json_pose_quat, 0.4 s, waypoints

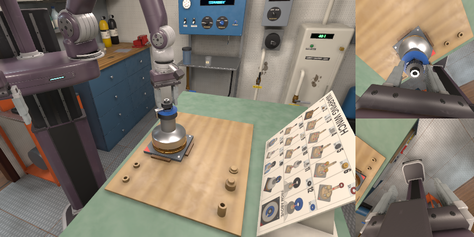R 344 -67 292, 0 0 -100, 0 -100 0, 94. L 328 391 213, 0 -1 -100, -14 -99 0, 51. Base. Camera 910 112 548, -74 41 -53, 50 87 -3
{"right": {"position": [0.344, -0.067, 0.292], "rotation": [0.001, 1.000, 0.000, -0.001], "gripper": 0.094}, "left": {"position": [0.328, 0.391, 0.213], "rotation": [0.002, 0.998, -0.069, 0.002], "gripper": 0.051}, "base": [0.000, 0.000, 0.000]}

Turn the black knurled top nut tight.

{"right": {"rotation": [0.000, 1.000, 0.000, -0.001]}, "left": {"position": [0.328, 0.391, 0.212], "rotation": [0.003, 0.974, -0.225, 0.001], "gripper": 0.000}}
